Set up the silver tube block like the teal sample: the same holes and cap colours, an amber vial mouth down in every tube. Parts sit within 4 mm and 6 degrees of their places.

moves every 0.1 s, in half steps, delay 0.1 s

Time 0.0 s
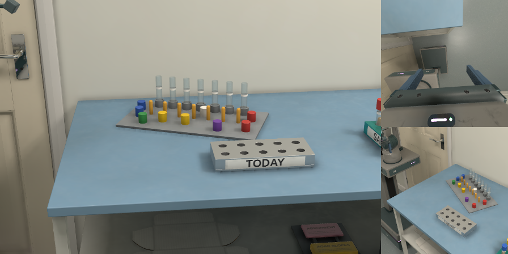C522 R383594556500600500506500400110e304510586

hold
B504500500
B516500500
B532500500
B547500499
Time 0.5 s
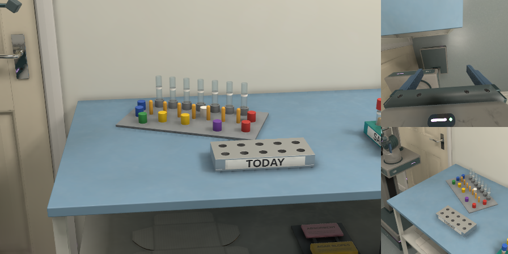C522 R386594556500600500506500400110e305510586

B557500499
B561500499
B561500499
B555500499
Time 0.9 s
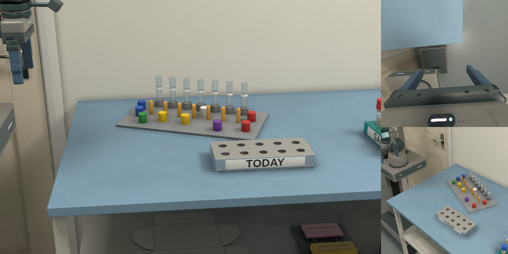C522 R409594558500600500506500400110e326510588

B545500499
B531500500
B515500500
hold
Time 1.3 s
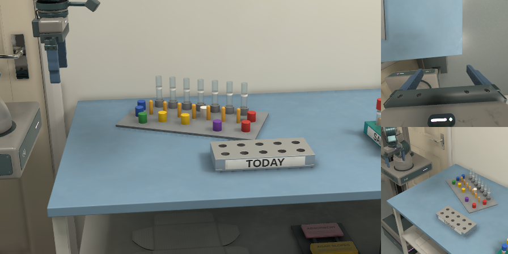C522 R426594559500600500506500400110e345510589

hold
hold
hold
hold
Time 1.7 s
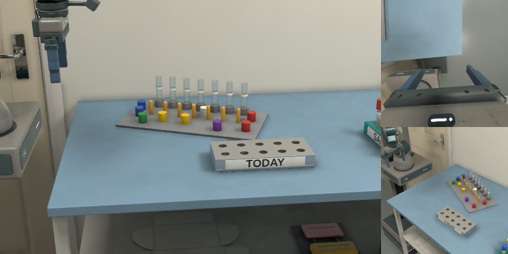C522 R426594558500600500506500400110e346510589

hold
hold
hold
R524508520499500498460
R549518542501498498460
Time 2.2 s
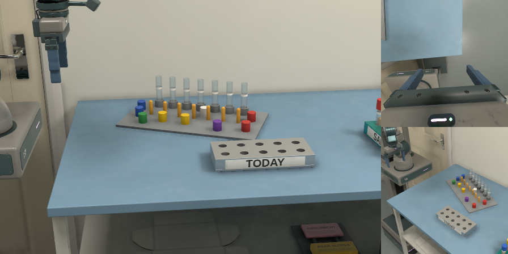C522 R426594559500600500506500400110e346510589

R574526563501496496460
R582528571502496493460
R585530574502496491464
R587532575502496491500
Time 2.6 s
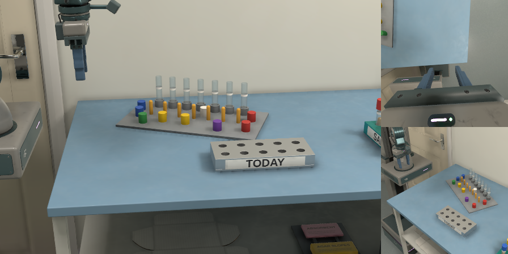C522 R438598569503600500508500400038e357509593

R589532575502496491500
R589532575502496491500
R589532575502496491500
R588532577504494491500
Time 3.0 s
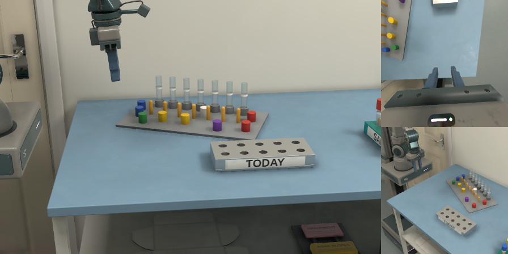C522 R456605584508600501511500401032e373509603

R587532575504494491500
R587530573503494489500
R589532575501496489500
R589532575501496489500
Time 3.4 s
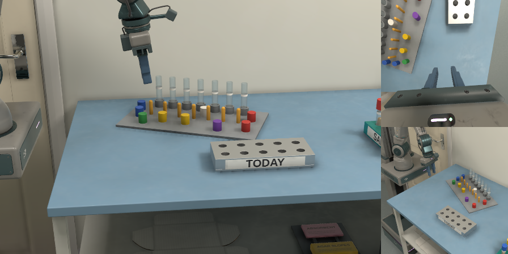C522 R474611599514599503515501401032e388512613

R589532575503496489500
R589532573503494489500e565538546
R589532573504494491500
R589532575502496491500
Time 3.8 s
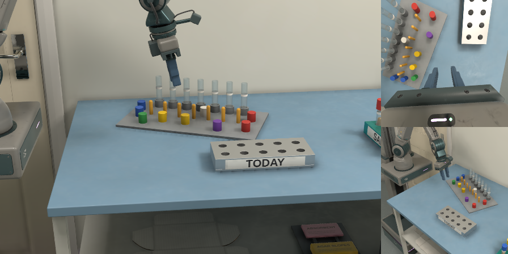C522 R492618613521598504518501402032e402519622

R587532573502496491500
R586534571501496489500
R586536571501496489500
R588536571502496491500
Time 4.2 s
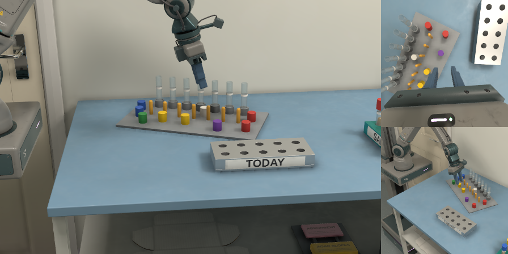C522 R509625628526596506521500402032e415529630

R586536571502496491500
R583536568502496491500
R572538559502496493500
R556536545503498495500
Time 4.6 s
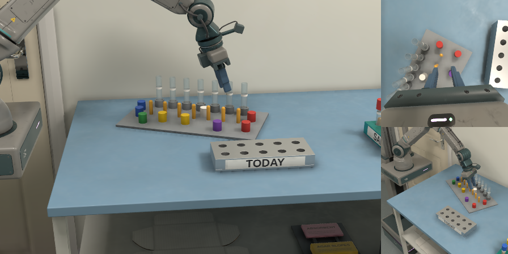C522 R527633643531595507524500403032e427542637

R534524524
R513512509
R502504499
hold
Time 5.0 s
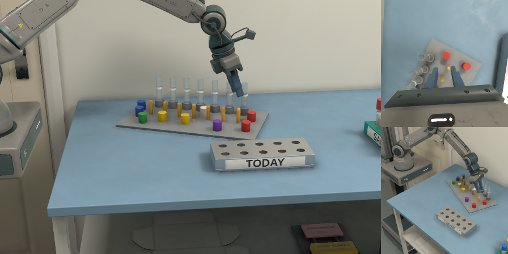C522 R534639649533594509525500403032e433550639

hold
hold
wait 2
R503518495
R506536490
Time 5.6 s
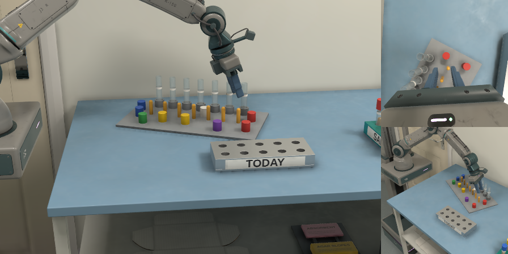C522 R534639649533594509525500403032e433550639

R506550486
R507548488e515524502
R504548493499498498500
R501546498
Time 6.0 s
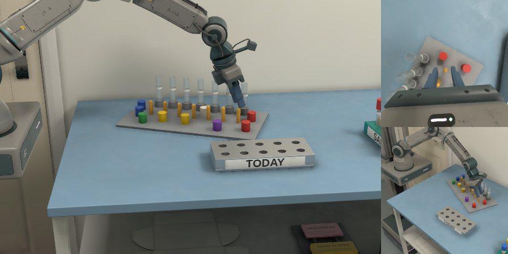C522 R536647646533594509525500403032e436554638

R500530500500500500500
hold
R500500500
hold
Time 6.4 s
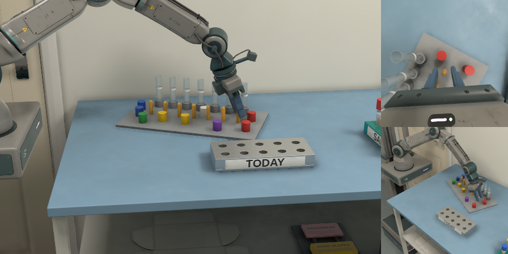C522 R536654646533594509525500403032e437557639

hold
R500500500500500500477
hold
hold
hold
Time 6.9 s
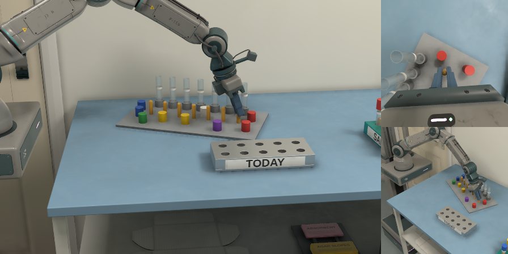C522 R536654646533594509525500403011e437557639

R500488500
R499466498
R501442502
R500424508
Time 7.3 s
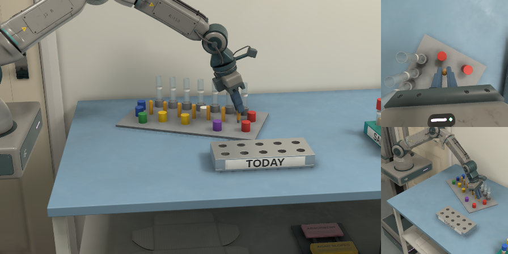C522 R536650646533594509526500403011e437556639

R506416521
R511414532
R515420548
R519430559
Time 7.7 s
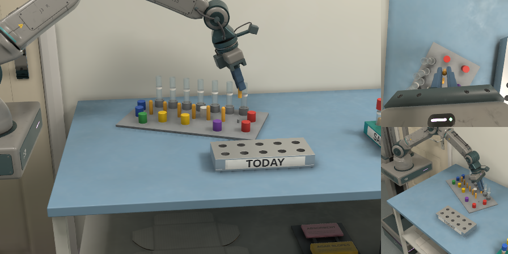C522 R537633651533594509526500403011e433551639

R519452561
R518480555
R513500538
R507508519
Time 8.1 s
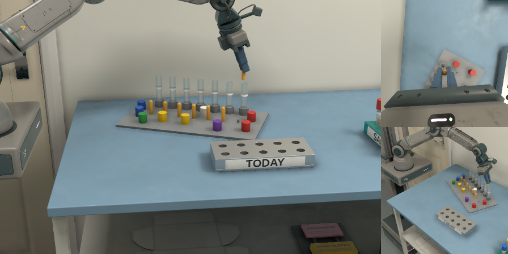C522 R541625663533594509526500403011e435555642

R501506504500502500500
R500504500
R500504500
hold
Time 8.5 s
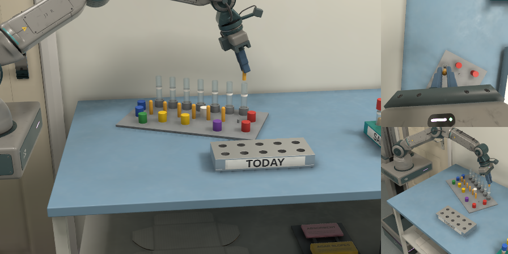C522 R541626664533594508525500403011e436558643

hold
hold
R500502500
R501508502
R501516502
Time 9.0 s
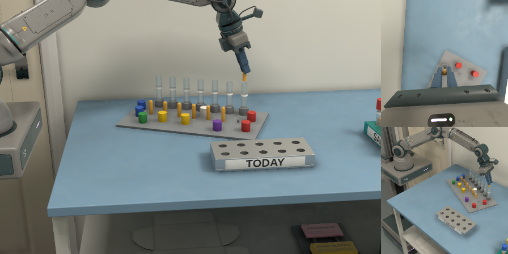C522 R541627664533594508525500403011e436558643

R501524502
R500528500
R500528500
R500524500
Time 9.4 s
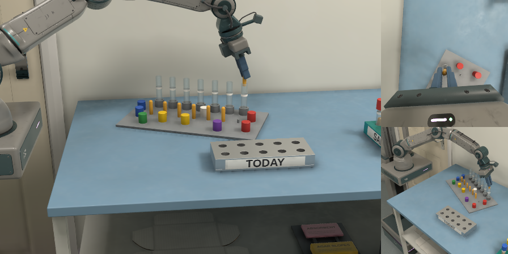C522 R541632664533594508525500403011e436559644

R500518500
hold
hold
hold
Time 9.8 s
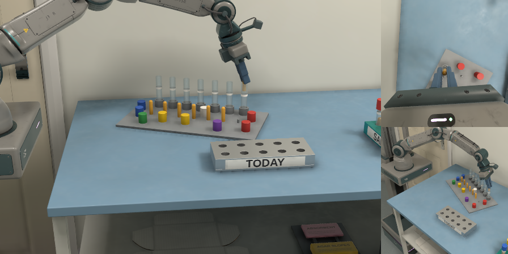C522 R541635664533594508525500403011e437560644

hold
hold
R502500499500500500521
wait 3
R500506500502502493500e489492511
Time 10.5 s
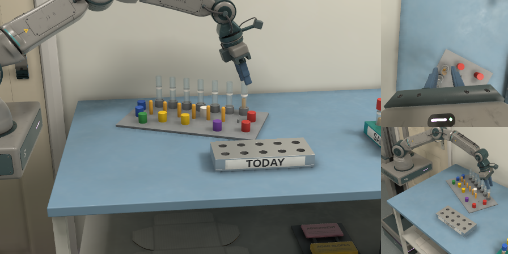C522 R542635664533594508525500403032e437560644

R501518502504504484500
R501526502504508476500
R501524502505510474500
R502522499505510474500
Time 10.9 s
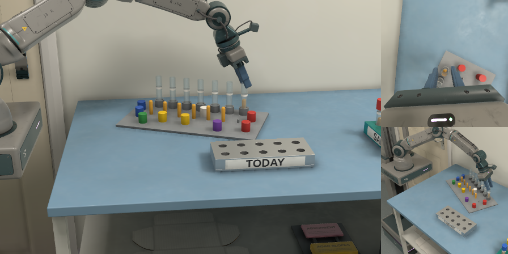C522 R542638664542591509522499403032e434558647

R502518499507510473500
R500514500505508480500
R500506500
hold
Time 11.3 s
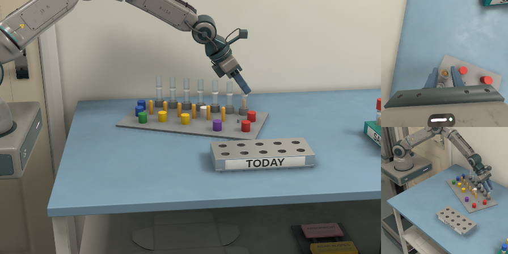C522 R542642664557582509516500401032e429554649

hold
hold
R500500500500500500485
hold
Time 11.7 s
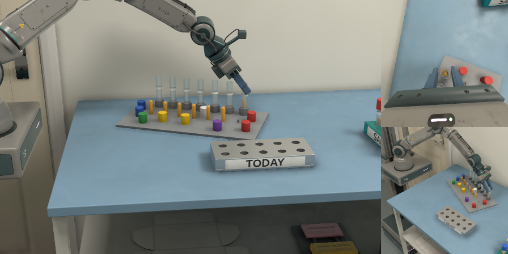C522 R542642664558581509515500401032e429554650

hold
hold
R498496501
R498470501500500500497
R501442496
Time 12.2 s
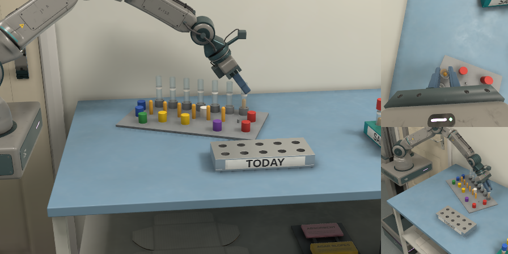C522 R542641664558581508515500401019e429554650

R513436465499502498500
R528454428500504500500
R539472400500508500500
R542478391502508499500
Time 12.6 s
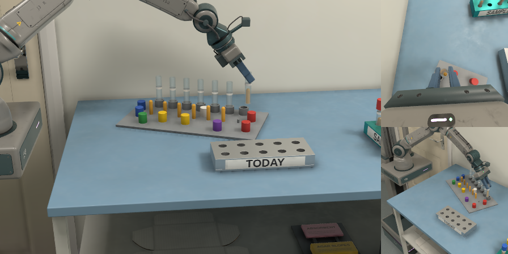C522 R546631655558581507513499401019e428550646

R542482389502510499500
R543484386500510500500
R545488388500510500500
R544488388499510498500e535522453
